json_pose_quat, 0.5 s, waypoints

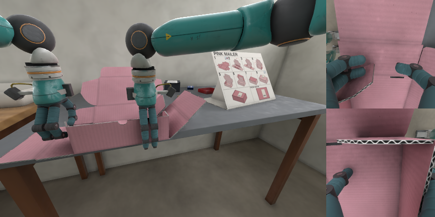R 502 -65 15, 4 -1 -100, -100 3 -4, 104, tips 0 -61 146, 12 59 147, -12 60 147. L 544 158 24, 2 -1 -100, 100 -2 2, 49, tips 0 33 130, 12 -32 131, -12 -33 131. Base. Camera 189 -26 204, 90 -26 -36, -28 -96 0
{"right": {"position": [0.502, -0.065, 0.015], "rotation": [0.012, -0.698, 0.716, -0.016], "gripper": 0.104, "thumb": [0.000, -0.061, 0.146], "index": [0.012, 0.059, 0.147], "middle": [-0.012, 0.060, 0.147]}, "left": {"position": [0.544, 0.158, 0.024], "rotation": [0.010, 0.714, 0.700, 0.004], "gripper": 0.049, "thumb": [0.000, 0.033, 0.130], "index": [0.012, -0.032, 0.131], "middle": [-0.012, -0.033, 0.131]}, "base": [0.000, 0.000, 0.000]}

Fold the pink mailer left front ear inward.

{"right": {"position": [0.498, -0.066, 0.007], "rotation": [-0.002, -0.699, 0.715, -0.004], "gripper": 0.089, "thumb": [0.000, -0.052, 0.147], "index": [0.012, 0.059, 0.146], "middle": [-0.012, 0.059, 0.147]}, "left": {"position": [0.556, 0.105, 0.020], "rotation": [0.005, 0.713, 0.701, 0.000], "gripper": 0.048, "index": [0.012, -0.032, 0.130], "middle": [-0.012, -0.032, 0.131]}}
